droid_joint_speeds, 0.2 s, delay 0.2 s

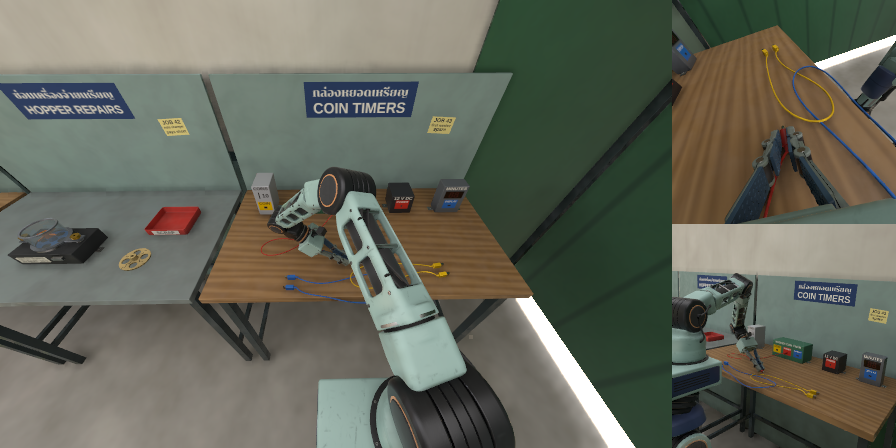R joints -15 70 26 76 -60 89 160, 509 90 23, -8 -76 -64, -99 11 0, 11. Torso joints 418. Base. Camera 2 133 707, 71 -1 -70, -2 -100 0

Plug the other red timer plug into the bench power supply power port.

[0.17, -0.48, 0.16, 0.29, 0.05, 0.10, -0.22, 1.00, -0.003, 0.000, 0.000, 0.00]
